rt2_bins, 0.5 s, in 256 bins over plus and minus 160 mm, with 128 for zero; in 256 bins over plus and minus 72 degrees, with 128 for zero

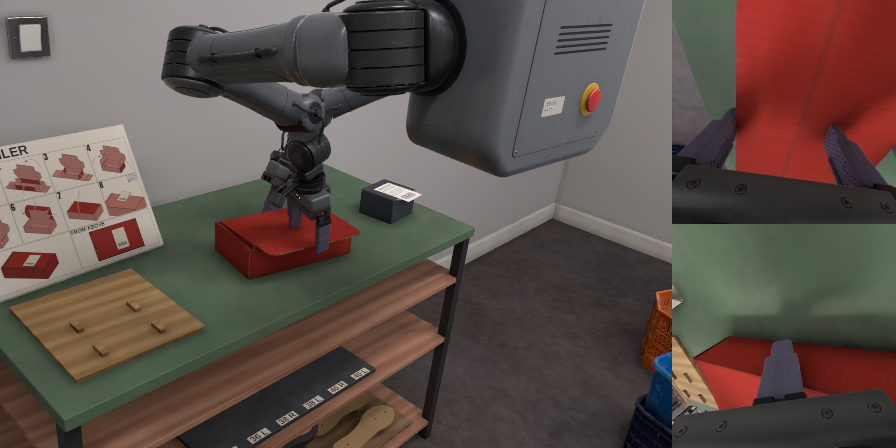R 607 -21 54, 0 47 -88, -6 -88 -47, 0. L 427 3 87, 12 -18 -98, 99 -8 13, 94. Base. Camera -528 834 707, 66 -63 -42, -66 -75 9

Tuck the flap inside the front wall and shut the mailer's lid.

0 128 128 128 128 128 128 250 129 129 120 125 97 128 1 128 128 128
